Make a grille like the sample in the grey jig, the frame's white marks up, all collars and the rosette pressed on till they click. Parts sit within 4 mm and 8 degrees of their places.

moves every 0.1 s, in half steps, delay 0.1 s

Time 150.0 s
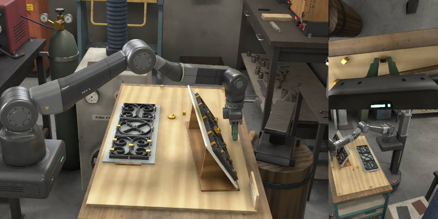C526 R574708617509600499493500400024e480623604

hold
hold
R496496499
hold
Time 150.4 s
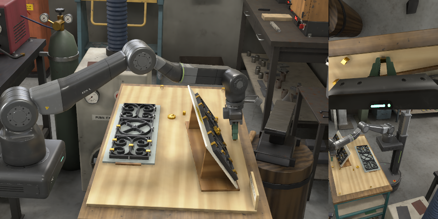C526 R574708617509600499493500400015e480623604

hold
R498498498
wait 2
R498482498
R496462499500502500500
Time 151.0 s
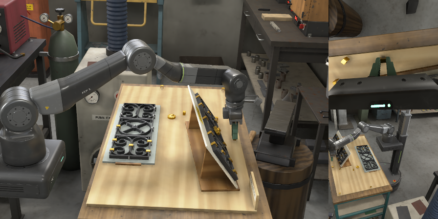C526 R574707617509600499493500400015e480623604

R486438499500506500500
R471422501500514500500
R457412504500522500500
R444412506500530500500
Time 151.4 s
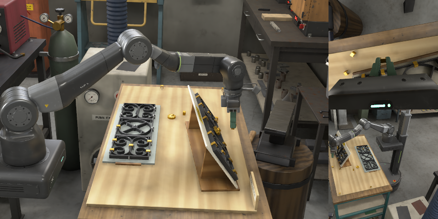C526 R568692618509600498483500401015e474609604

R436414507500534500500
R433414508500534502500
R434414506500534502500
R434418506500536500500
